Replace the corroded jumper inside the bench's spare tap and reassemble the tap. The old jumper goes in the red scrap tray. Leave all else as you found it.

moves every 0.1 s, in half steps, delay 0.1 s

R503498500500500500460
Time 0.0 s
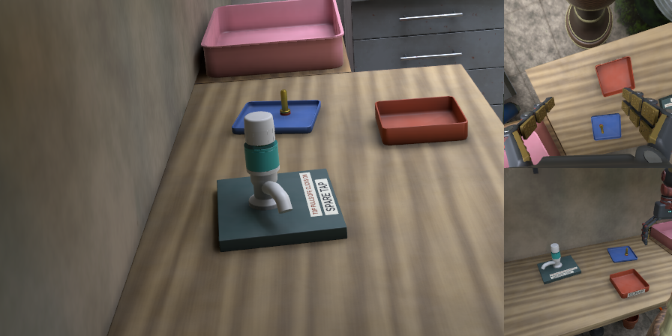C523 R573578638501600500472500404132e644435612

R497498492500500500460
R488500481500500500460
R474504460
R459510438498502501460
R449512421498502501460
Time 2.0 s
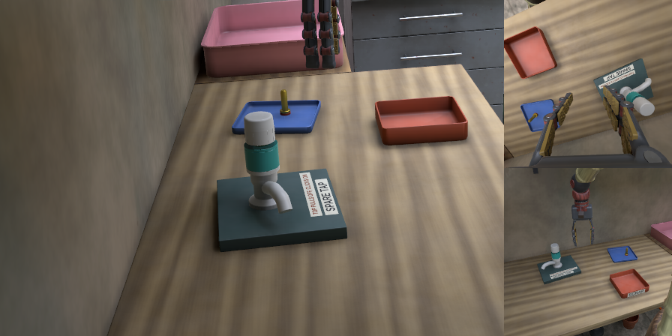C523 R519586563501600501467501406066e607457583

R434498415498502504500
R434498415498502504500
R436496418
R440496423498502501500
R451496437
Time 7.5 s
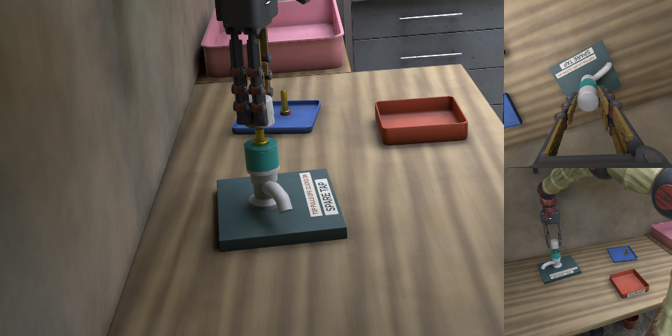C523 R493596533500600500464500407041e587488565

hold
R504480502
R512468499
R537468486
R569484472
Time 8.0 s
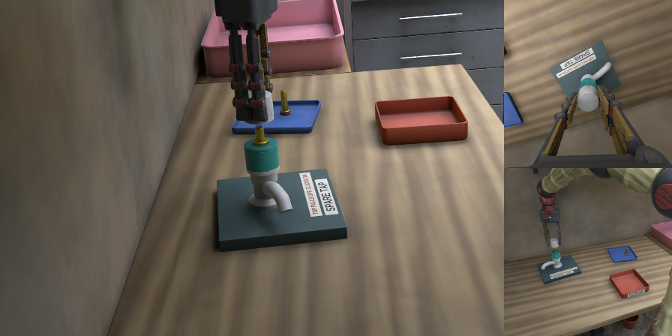C523 R493593532500600500464500407041e588486565

R591504460
R595522456
R594538458499500498500
R589546461
R584556465
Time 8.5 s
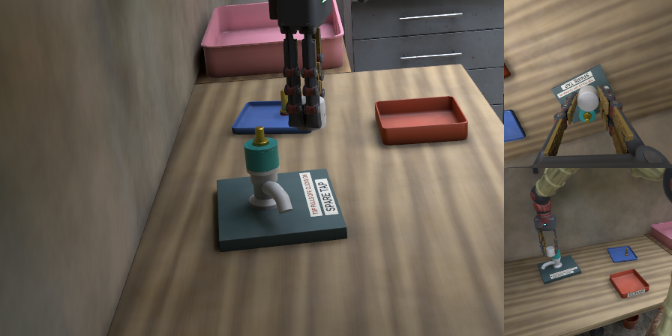C523 R514596523499600501465500406041e599474560

R580562466
R572570469
R565580472
R550588479
R536588485
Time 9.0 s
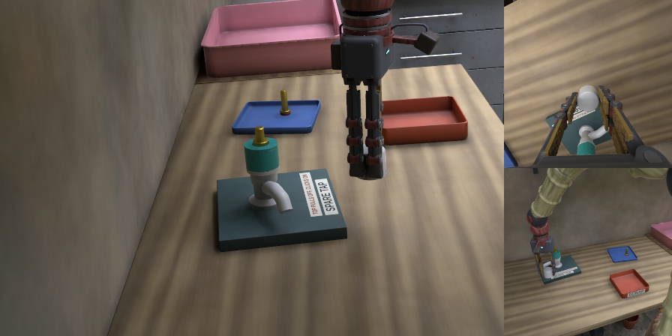C523 R531612515500600500465500407041e603476553

R522576493
R510556497
R504534499
R504518502
R501504502
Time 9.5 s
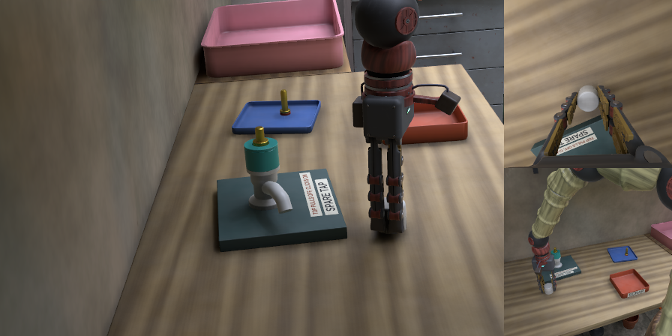C523 R538632512500600500465500407041e600486549

R501500502
hold
hold
hold
R504498502498500501521
hold
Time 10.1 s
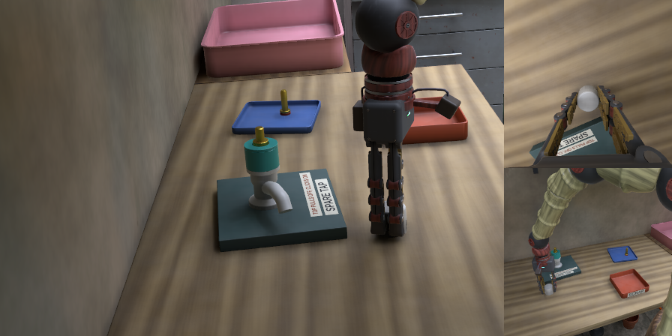C523 R538633512500600500465500407041e600486549

hold
R504498502500500500500
hold
hold
R501494502
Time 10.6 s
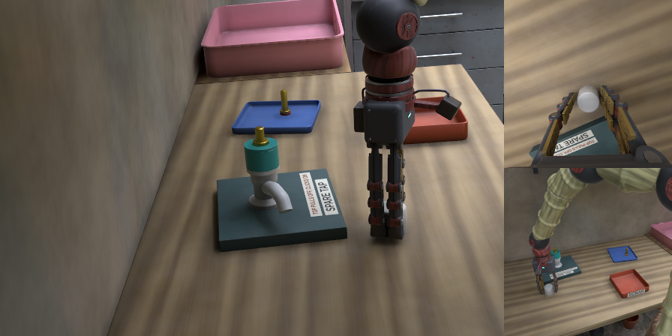C523 R538633512500600500464500407058e600486549

hold
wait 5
R501498502
hold
hold
hold
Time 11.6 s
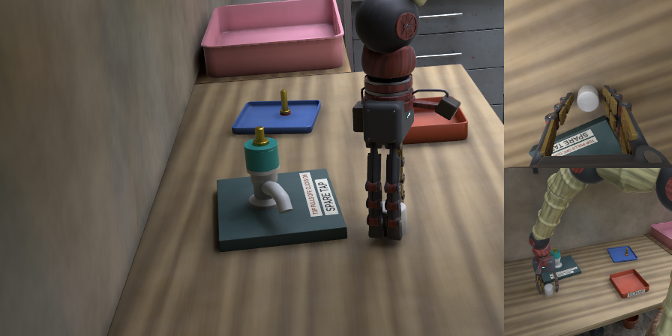C523 R537633512500600500464500407062e600486549

R503482500500508500504
R503466500500516500500
R503442500500528500500
R502426503500534500500
R495410506500538500500
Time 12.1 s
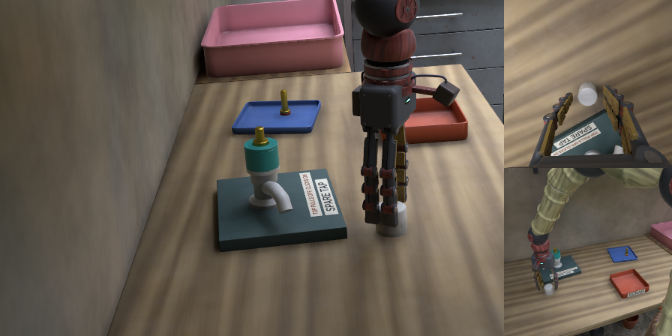C523 R537626512500600500452500412066e601483550

R481406512500538500500
R464408518499540498500
R450418526499540498500
R437432533499540498500
R427442536500538500500
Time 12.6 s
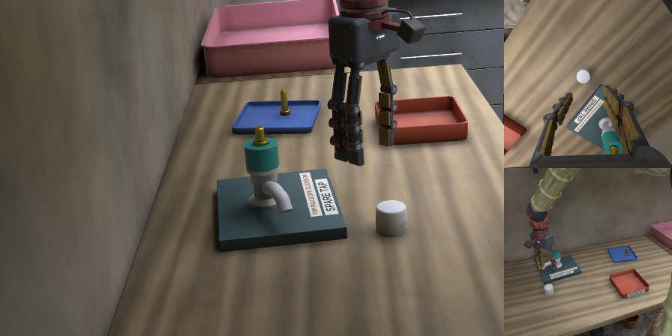C523 R529604516500600499425499434066e604472556

R419452540502538499500
R418460541500538500500
R416472542500538500500
R416480542501538502500
R422488540501538502500
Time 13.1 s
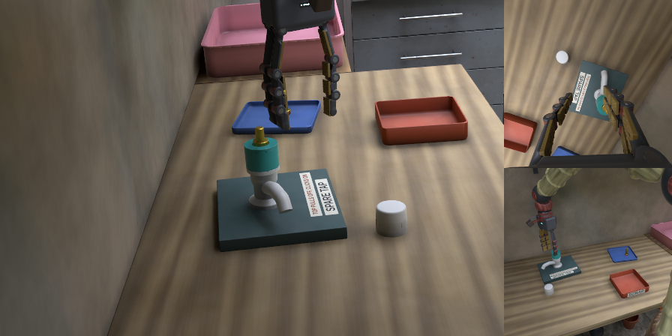C523 R507595526501600500407500464066e596477562

R431496536500538503500
R450504526500532503500
R471508518498522501500
R491506507500512500500
hold
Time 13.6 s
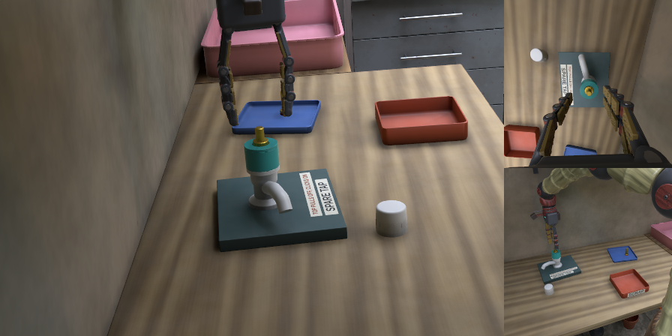C523 R493596532501600499401501490066e587488565

hold
hold
R502510503
R501530504
R502556503
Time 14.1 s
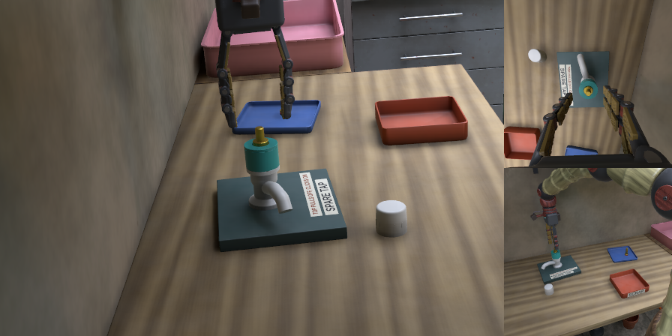C523 R493598533500600500400500491066e587489565

R501566502
R503560500
R503540500
R504518502
hold
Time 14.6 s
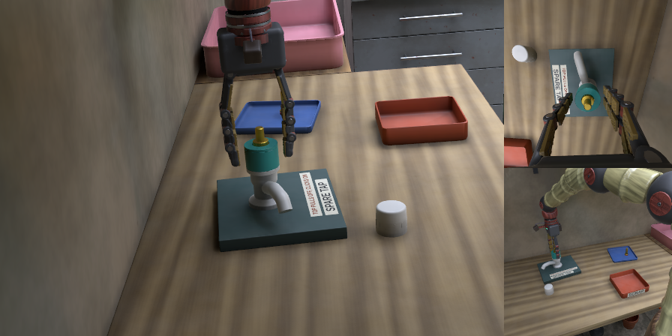C523 R493613532501600500400501491066e584498564

R504494502
R503494500500500503480
hold
R504496502500500500500
hold
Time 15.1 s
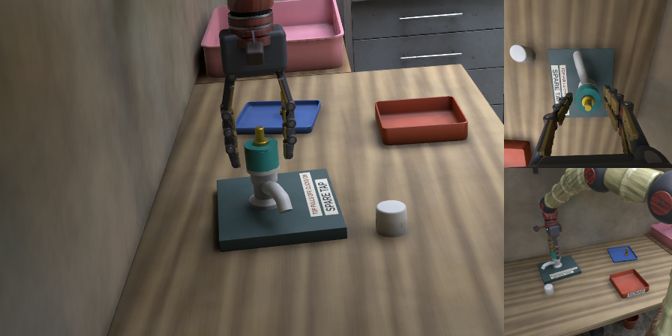C523 R493613532499600500400499491065e584497564

hold
hold
hold
hold
R503480500500500500497
R503462500
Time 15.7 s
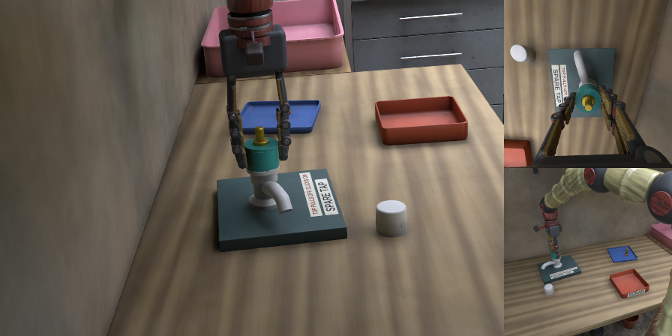C523 R493613533500600500400500491048e584498564

R503434500
R505416504
R504396505
R504394512
R504410538
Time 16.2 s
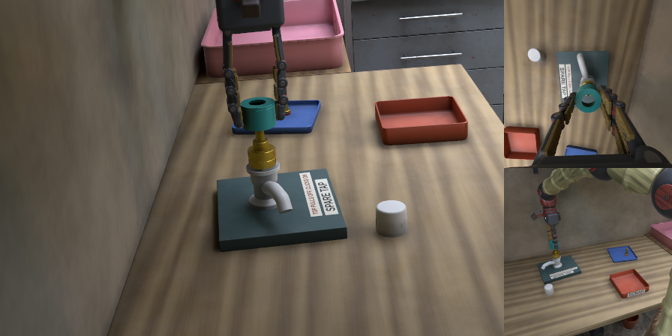C523 R493594533500600500400500491048e587488565

R503440569
R501486593
R499524600
R502556594
R501566586
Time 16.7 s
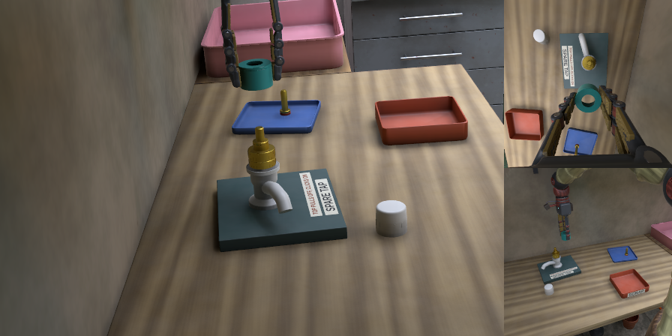C523 R493587550500600500400500491048e589480574

R503578576
R501582570
R502588562
R502592554
R502596539
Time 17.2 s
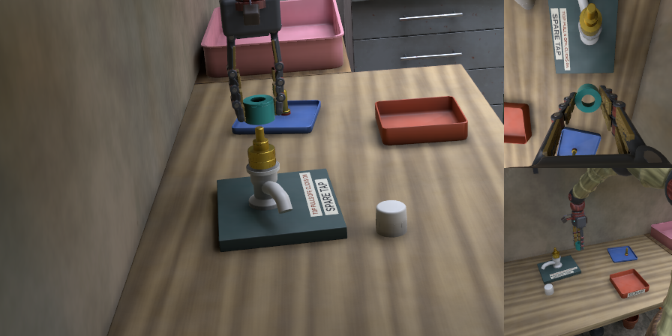C523 R492610570501600500400501491048e584487583

R501594530
R503580518
R503558510
R502534503
R502518503500500503500
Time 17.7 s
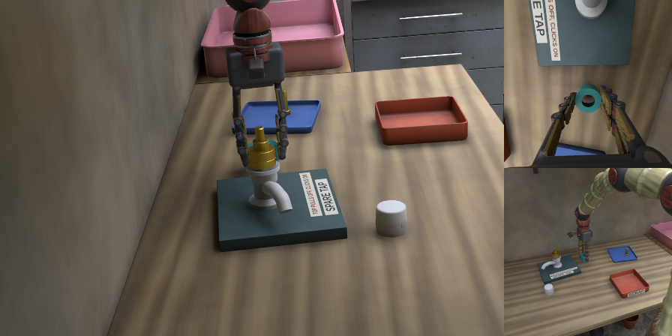C523 R492631575501600500400501491048e579501586

hold
hold
R503496500
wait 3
R504496502500500500518
hold
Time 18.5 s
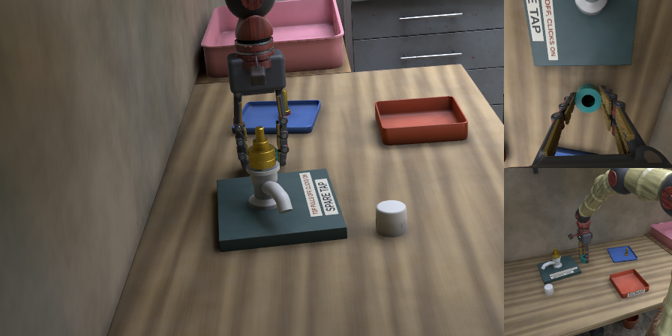C523 R492633575500600500400500491048e579503586

hold
hold
hold
hold
hold
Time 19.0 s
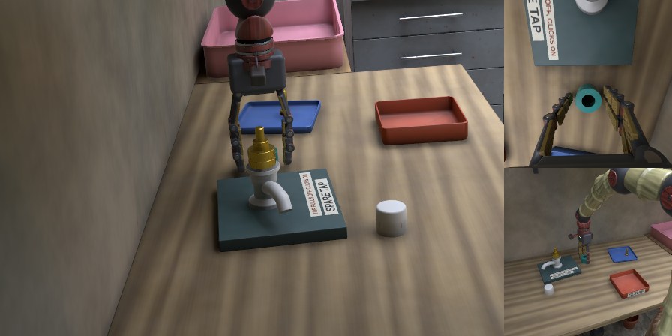C523 R492633575500600500400500491066e579503586

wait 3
R503484500500506500500
R503470500500516500500
R503448500500528500500
R504432499500534500492
R502414493498538501500
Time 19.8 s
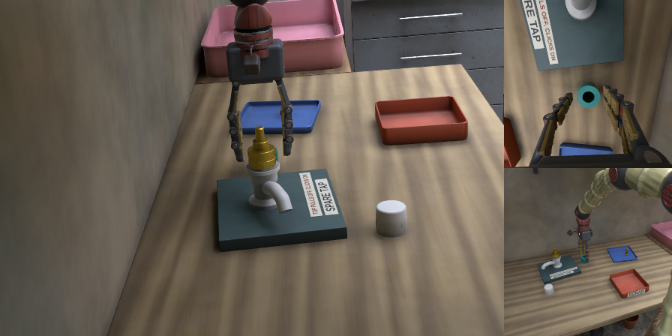C523 R492627575500600500400500504066e580499586

R505408484500538500500
R504408469500538500500
R504414456499538498500
R503422442499538498500
R503432432499538498500
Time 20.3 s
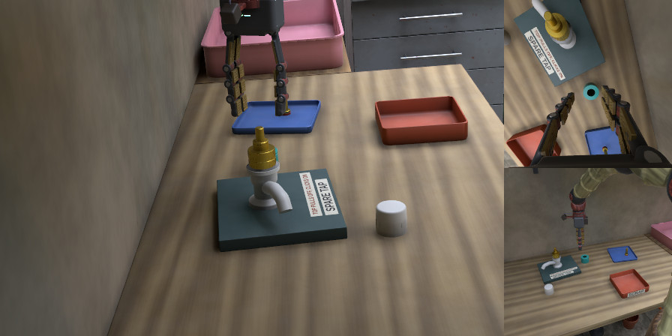C523 R492605568499600500407500538059e585486583

R504446421500538500500
R506456417500540500500
R507470411499540498500
R506480409499538498500
R505492418497538500500
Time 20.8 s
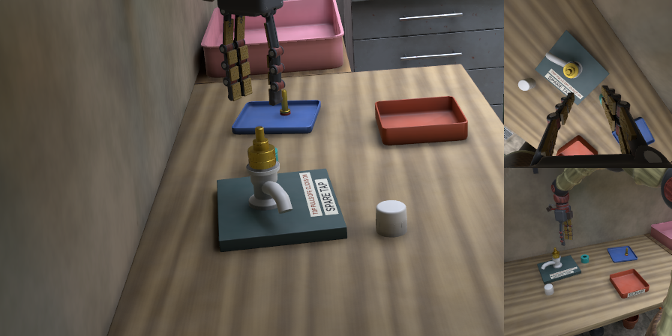C523 R493594547500600500426500567058e588483573

R505500428498536501500
R505508451498530501500
R505510471500522500500
R503506490498512501500
hold
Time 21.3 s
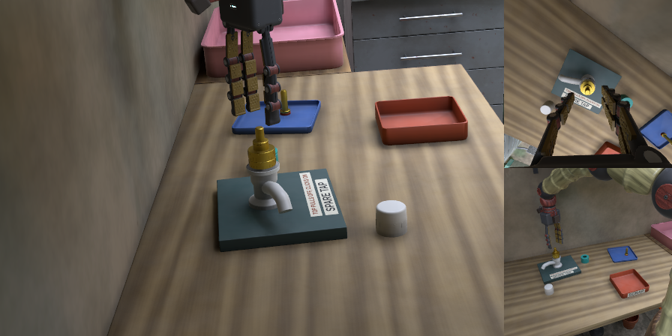C523 R493596532500600501446499584058e587488565

hold
R504494502500500500500
hold
hold
R504514502
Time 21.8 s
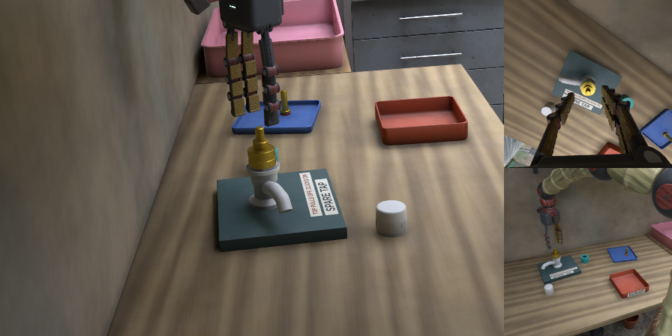C523 R493596532499600500447500585058e587488565

R504532502
R504558502
R503568500
R504562502
R504544502
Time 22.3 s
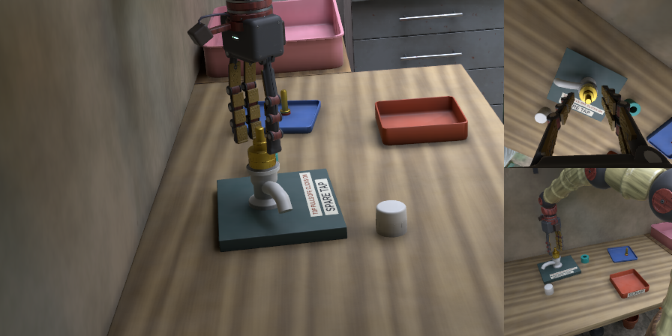C523 R493609532500600500447500585059e585494564

R504518502
hold
hold
R501494502500500500460
R501496502500500500460
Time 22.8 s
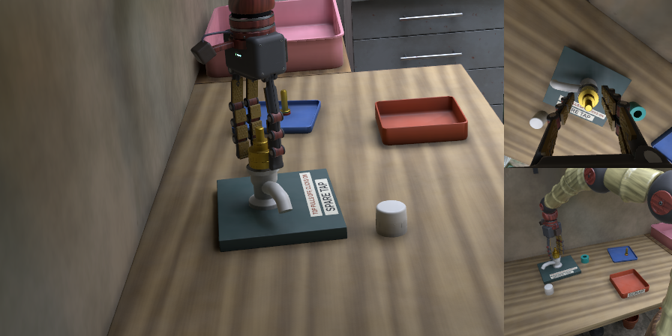C523 R493613532500600500447500585058e584497564

R501496502500500500460
R504496502
R504496502500500500460
R504496502498500501460
R504494502498500501461
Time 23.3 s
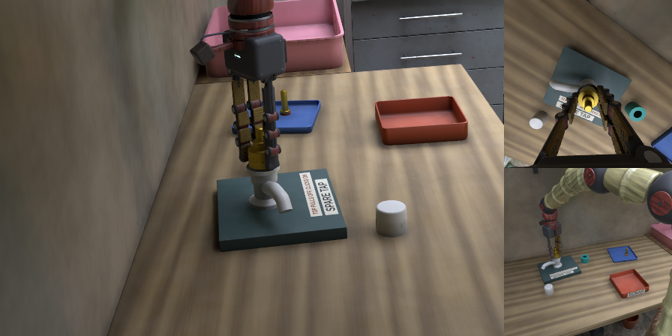C523 R493614532500600500447500585039e584498564

hold
hold
hold
hold
hold
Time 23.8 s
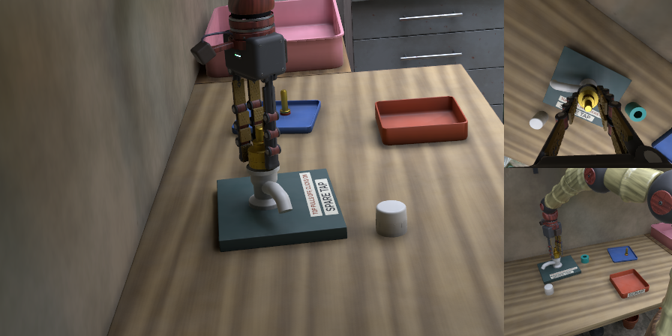C523 R493614532499600500447500585038e584497564

hold
hold
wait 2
R504492502500454500500
R504492502501408502500
R504492502503382500500
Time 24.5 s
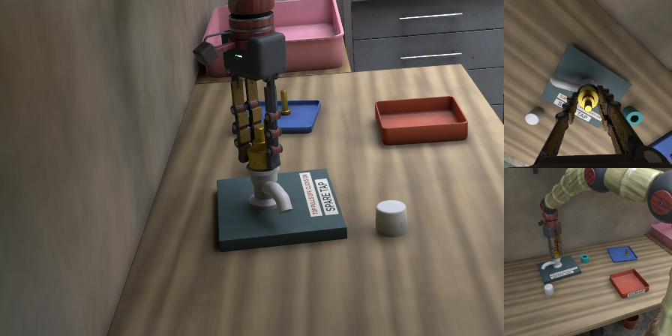C523 R493614532500600500439500579038e584497564

R504492502503382500500
R506492501501382502500
R506492501501382502500
R506492501500382503500
R506492501500382503500
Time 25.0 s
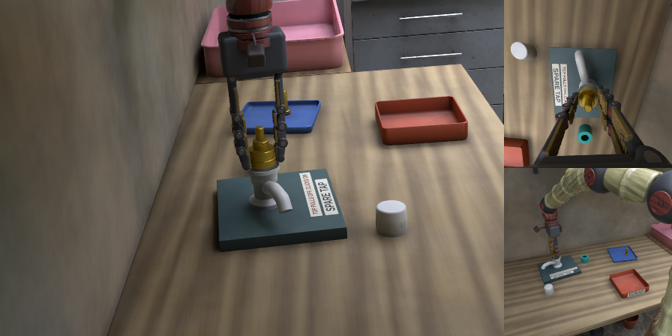C523 R493613533501600500403501477038e584498564

R506492501500382503500
R506492501500382503500
R506492501500382503500
R506490501500382503500
R506490501500382500500
